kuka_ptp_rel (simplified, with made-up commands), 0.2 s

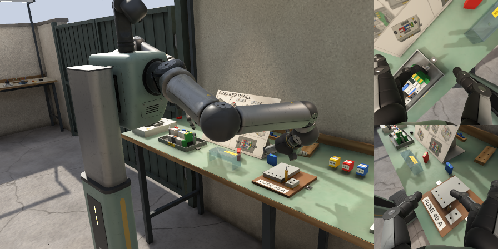R joints 112 119 -117 104 -63 38 118, 353 -479 149, 47 67 -58, 82 -58 -1, 58, tips 0 -38 145, 23 103 129, 0 37 146, -23 103 129. L joints 110 31 -115 128 -54 -9 -139, 439 44 144, 20 -26 -95, -81 -59 -1, 68, tips 0 46 145, 23 -99 132, 0 -40 146, -23 -102 129. Torso joints 794. Base. Camera -606 -1028 603, 65 70 -29, 72 -69 -6

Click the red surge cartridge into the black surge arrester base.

R: PTP_REL {A1 -0.01, A2 0.08, A3 0.14, A4 0.13, A5 -0.08, A6 -0.04, A7 0.06}
R: GRIP(58.4)
L: PTP_REL {A1 -1.88, A2 -5.48, A3 0.78, A4 -2.68, A5 3.16, A6 -4.76, A7 3.61}
L: GRIP(69.7)
L: SET_thumb({thumb_x 0.0, thumb_y 1.7, thumb_z 0.0})
L: SET_index({index_x 0.0, index_y -1.0, index_z -2.0})
L: SET_middle({middle_x 0.0, middle_y -14.5, middle_z 2.0})
L: SET_ring({ring_x 0.0, ring_y -3.0, ring_z -2.0})
